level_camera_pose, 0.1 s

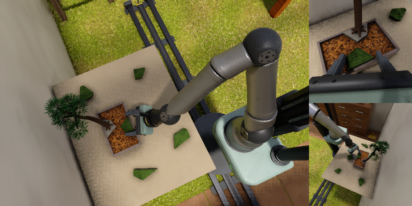R -111 973 170, -73 68 -4, -5 0 100, 73. Base. Camera 1041, 0 97 26, 100 0 0
R472743293427568496495500600073 B500500500

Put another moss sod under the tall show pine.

R472743293427568496495500600082
